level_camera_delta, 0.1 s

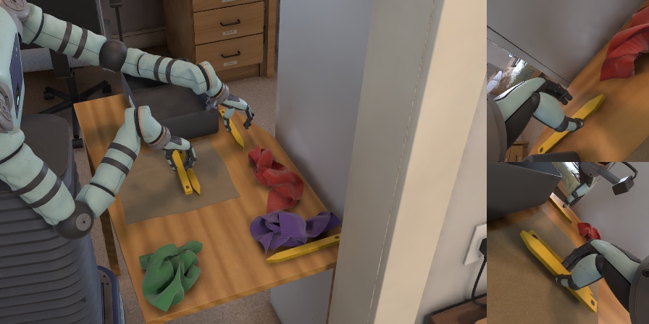R -169 1045 1277, 0 100 0, 94 0 34, 14, tips 13 24 104, 17 51 105, 3 51 105. L -16 1033 1441, 0 100 0, -94 0 -34, 39, tips 12 -13 104, 18 -65 105, 3 -65 105. Base. Camera 1877, 0 63 78, 100 0 0

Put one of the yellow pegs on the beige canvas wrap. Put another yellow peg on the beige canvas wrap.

R500501499500500500486t501520493i500488496m501492496 L500500500500500500501t500499500i500501500m500501500
